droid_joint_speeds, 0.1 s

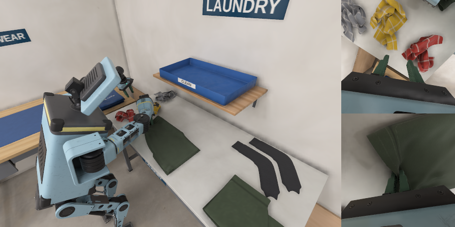R joints 109 -18 -87 45 -107 99 62, 541 88 18, 0 -23 -97, 1 -97 23, 9. L joints 117 63 -70 111 86 -98 -25, 512 339 193, 25 -1 -97, -91 -33 -23, 49. Torso joints 381. Base. Camera 80 -851 860, 46 66 -59, 80 -60 -6

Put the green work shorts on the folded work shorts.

[0.08, 0.39, 0.18, 0.62, 0.12, 0.03, 0.11, 0.95, 0.00, 0.00, 0.00, 0.01, 0.00, 0.00, 0.00, 0.55, 0.000, 0.000, 0.000, 0.00]
